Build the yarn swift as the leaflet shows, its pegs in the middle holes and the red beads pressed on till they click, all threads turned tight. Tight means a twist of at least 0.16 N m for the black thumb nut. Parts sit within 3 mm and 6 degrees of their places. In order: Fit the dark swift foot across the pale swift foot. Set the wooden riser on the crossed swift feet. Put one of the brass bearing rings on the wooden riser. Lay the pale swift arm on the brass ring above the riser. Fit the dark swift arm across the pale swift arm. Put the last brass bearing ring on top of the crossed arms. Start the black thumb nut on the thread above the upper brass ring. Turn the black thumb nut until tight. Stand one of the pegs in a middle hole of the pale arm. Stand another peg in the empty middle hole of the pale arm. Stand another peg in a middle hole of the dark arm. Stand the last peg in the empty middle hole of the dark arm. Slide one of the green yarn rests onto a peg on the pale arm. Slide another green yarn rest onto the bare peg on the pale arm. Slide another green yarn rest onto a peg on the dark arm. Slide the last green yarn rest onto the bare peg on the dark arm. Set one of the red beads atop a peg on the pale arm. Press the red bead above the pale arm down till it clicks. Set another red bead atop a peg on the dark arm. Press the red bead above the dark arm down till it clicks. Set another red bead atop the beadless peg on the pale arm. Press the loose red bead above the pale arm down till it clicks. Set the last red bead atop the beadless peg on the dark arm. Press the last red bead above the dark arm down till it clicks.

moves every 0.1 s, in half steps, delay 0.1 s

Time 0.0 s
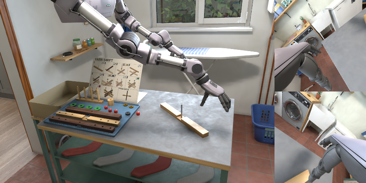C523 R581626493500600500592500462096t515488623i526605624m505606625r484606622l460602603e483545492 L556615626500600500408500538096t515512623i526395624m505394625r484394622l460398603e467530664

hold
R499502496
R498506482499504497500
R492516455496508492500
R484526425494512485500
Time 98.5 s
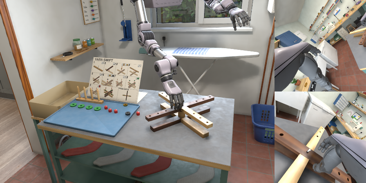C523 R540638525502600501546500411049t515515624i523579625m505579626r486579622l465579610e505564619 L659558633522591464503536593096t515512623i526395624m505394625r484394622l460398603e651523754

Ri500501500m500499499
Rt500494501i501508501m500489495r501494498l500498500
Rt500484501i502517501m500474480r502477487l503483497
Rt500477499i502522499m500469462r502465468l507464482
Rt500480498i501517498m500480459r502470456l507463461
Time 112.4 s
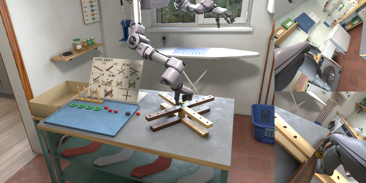C523 R550641530501600500580499560014t516526608i522564607m505545563r488543556l472540551e491559573 L649558671536591477462536585096t515512623i526395624m505394625r484394622l460398603e588523776

R497516501500500500500m500499502r500499502
R497514501
hold
hold
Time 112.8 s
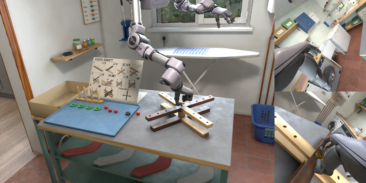C523 R550641530501600500580499561014t516525609i522564607m505544565r488542558l472539552e492559573 L649558671536591477462536585096t515512623i526395624m505394625r484394622l460398603e588523776

R497506501
R497502501t500506498i499494501m500501499r500501499
hold
hold
R497508501m500500499r500500499l500501499
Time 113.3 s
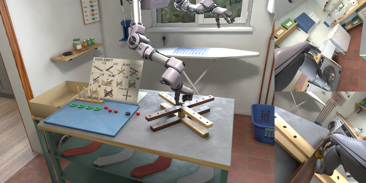C523 R550641530501600500580499560014t515525609i522563608m505545564r488543557l472540552e491559573 L649558671536591477462536585096t515512623i526395624m505394625r484394622l460398603e588523776

hold
R497508503
R495510502
R496510501
hold
R496510499
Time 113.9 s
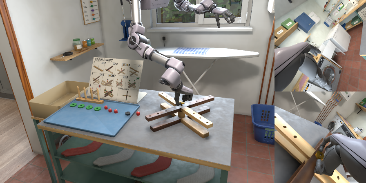C523 R550641530501600500580499560014t515525609i522563607m505545563r488543556l472540551e491559573 L649558671536591477462536585096t515512623i526395624m505394625r484394622l460398603e588523776

R498512499
R497512501
R496512501
R496512501
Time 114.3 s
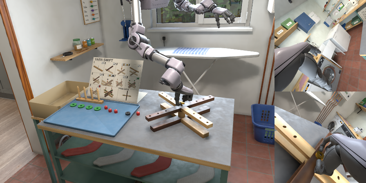C523 R550641530501600501580499560014t515525609i522563607m505545563r488543556l472540551e492559573 L649558671536591477462536585096t515512623i526395624m505394625r484394622l460398603e588523776

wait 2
R496502501
R496490501
R497480501
R498472499
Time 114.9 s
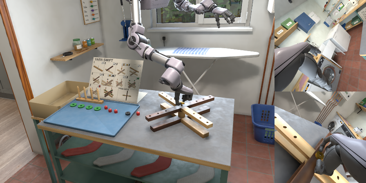C523 R550640530501600500580499560013t515525609i522563609m505545563r488543556l472540551e491559573 L649558671536591477462536585096t515512623i526395624m505394625r484394622l460398603e588523776

R498468499t501504499i499493497
R497468501
R497478501
hold
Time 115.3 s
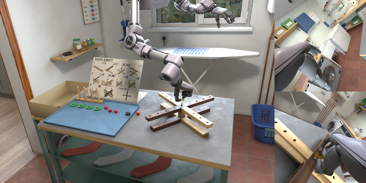C523 R549634530501600500580499560013t515526608i522563610m505545563r488543556l472540551e486559573 L649558671536591477462536585096t515512623i526395624m505394625r484394622l460398603e588523776

hold
hold
hold
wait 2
R503500499506500496500
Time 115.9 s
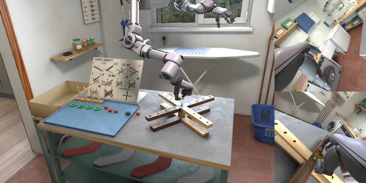C523 R549633530501600500580499560013t515526609i522563610m505545563r488543556l472540551e485559573 L649558671536591477462536585096t515512623i526395624m505394625r484394622l460398603e588523776

R503500499509500493500
R501498496512500489500
R499500497515500488500
R499500496517500489500
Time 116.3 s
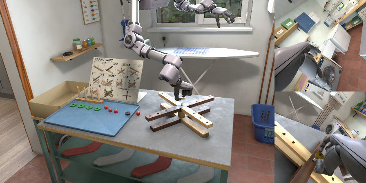C523 R550633530507600507579490560013t515526609i522563610m505545563r488543556l472540551e486558571 L649558671536591477462536585096t515512623i526395624m505394625r484394622l460398603e588523776

R501500498513500492500
hold
R500500500503500499500
hold
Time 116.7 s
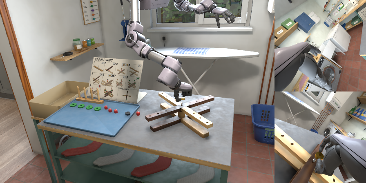C523 R550633530511598514579482559013t515526609i522562610m505545563r488543556l472540551e489556567 L649558671536591477462536585096t515512623i526395624m505394625r484394622l460398603e588523776

hold
hold
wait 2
R500500500505500498500
R500500500510498497500
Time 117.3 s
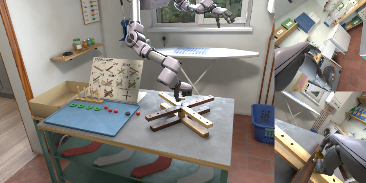C523 R550633530512598515579482559013t515526609i522562610m505545563r488543556l472540551e489556567 L649558671536591477462536585096t515512623i526395624m505394625r484394622l460398603e588523776

R499500497515498494500
R499500497517500493500
R498500499516500495500
R500498500514500496500
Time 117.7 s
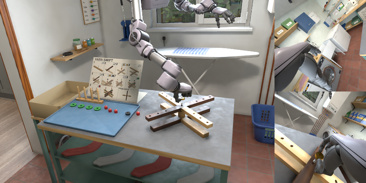C523 R550633530516595526577472557013t515526609i522562610m505545563r488543556l472540551e494553563 L649558671536591477462536585096t515512623i526395624m505394625r484394622l460398603e588523776

hold
hold
hold
hold
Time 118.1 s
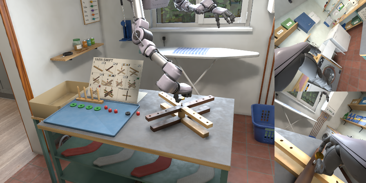C523 R550633530517594530577469556013t515526609i522562610m505545563r488543556l472540551e499551561 L649558671536591477462536585096t515512623i526395624m505394625r484394622l460398603e588523776

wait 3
R500500500502504501500
R500500500502510501500
R498500499500512500500
R498502499500512500500
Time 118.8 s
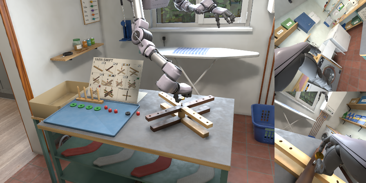C523 R550633530517594530579469553013t515526609i522562610m505545563r488543556l472540551e497551561 L649558671536591477462536585096t515512623i526395624m505394625r484394622l460398603e588523776

R499500497500514500500
R499500497500514500500
R497500501501514498500
R500500500501512498500
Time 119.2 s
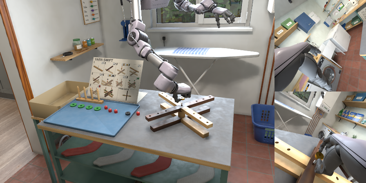C523 R550633530520594528583469545013t515526609i522562610m505545563r488543556l472540551e491553563 L649558671536591477462536585096t515512623i526395624m505394625r484394622l460398603e588523776

R500500500500512500500
R500500500500512500500
R500502500500512500500
R498502499500514500500
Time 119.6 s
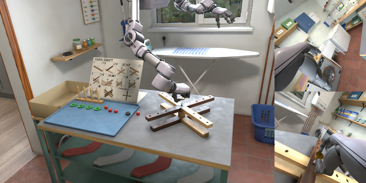C523 R550633530522594527587468538013t515526609i522562610m505545563r488543556l472540551e486554565 L649558671536591477462536585096t515512623i526395624m505394625r484394622l460398603e588523776

R498500499500514500500
R498500499501512498500
R501500498501512498500
R500502500500514500500
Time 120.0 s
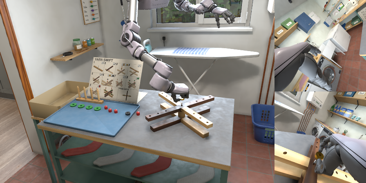C523 R549633530525594525590468530013t515526609i522562610m505545563r488543556l472540551e482555567 L649558671536591477462536585096t515512623i526395624m505394625r484394622l460398603e588523776

R497502501502514501500
R500500500500512500500
R501500498500512500500
R500500500500512500500
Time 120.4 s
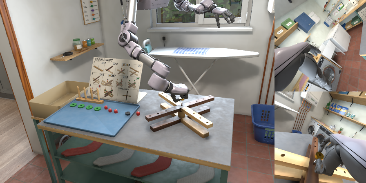C523 R549634530527593523592468521013t515526609i522562610m505545563r488543556l472540551e478555569 L649558671536591477462536585096t515512623i526395624m505394625r484394622l460398603e588523776

R497500501500512500500
R498500499500512500500
R500502500500514500500
R500500500500514500500
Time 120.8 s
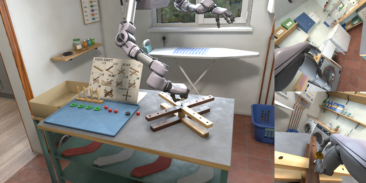C523 R549633530529594521594468514013t515526609i522562610m505545563r488543556l472540551e474556571 L649558671536591477462536585096t515512623i526395624m505394625r484394622l460398603e588523776

R500500500500512500500
R499500497500512500500
R500502500500512500500
R497502501500512500500
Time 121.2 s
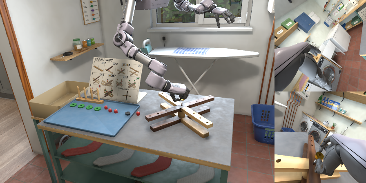C523 R550634529530594518595468504013t515526609i522562610m505545563r488543556l472540551e471556573 L649558671536591477462536585096t515512623i526395624m505394625r484394622l460398603e588523776

R500500500500512500500
R499500497500514500500
R500500500501514498500
R499500502503512499500
